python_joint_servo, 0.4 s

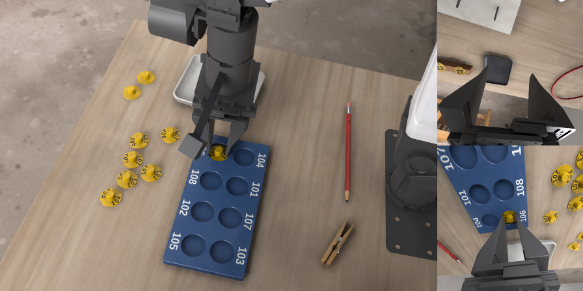R joints -9 4 123 52 90 81, 328 -300 21, 0 0 -100, 100 -1 0, 22. L joints 0 25 72 82 89 0, 399 296 127, 0 -1 -100, 0 100 -1, 75. Camera 278 108 596, 7 -58 -81, -98 -18 4
right.servo_j([-0.161, 0.078, 2.152, 0.910, 1.574, 1.415])
right.gripper.move(0.022)
left.servo_j([0.007, 0.441, 1.263, 1.438, 1.559, 0.004])
left.gripper.move(0.075)

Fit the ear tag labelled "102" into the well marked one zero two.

right.servo_j([-0.160, 0.080, 2.152, 0.908, 1.575, 1.415])
right.gripper.move(0.001)
